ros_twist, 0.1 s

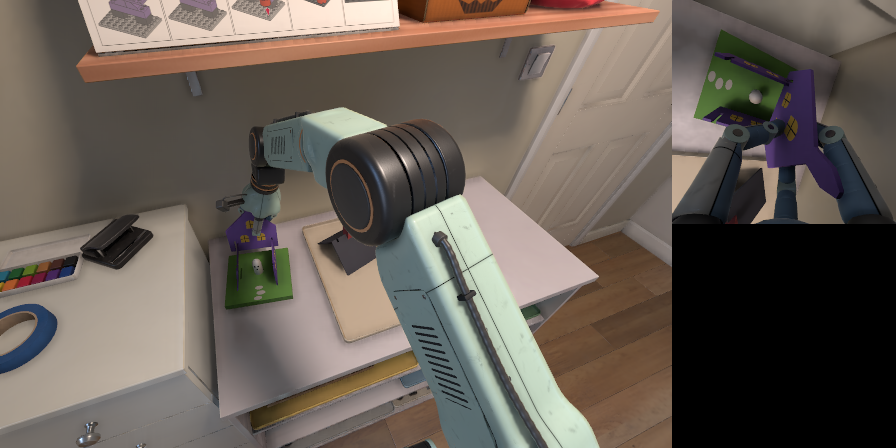R 615 195 141, 17 27 -95, 96 -25 10, 0, tips 0 -6 144, 6 7 145, -3 7 144. Base. Camera 52 183 675, 67 -24 -70, -34 -94 0

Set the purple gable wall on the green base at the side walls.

twist: {linear: {x: 0.002, y: -0.002, z: -0.019}, angular: {x: 0.00, y: 0.00, z: 0.00}}
gripper: {position: 0.027}
thumb: {thumb_x: 0.000, thumb_y: 0.000, thumb_z: 0.000}
index: {index_x: 0.000, index_y: 0.000, index_z: 0.000}
middle: {middle_x: 0.000, middle_y: 0.000, middle_z: 0.000}
cmd_vel: {linear: {x: 0.000, y: 0.000}, angular: {z: 0.00}}
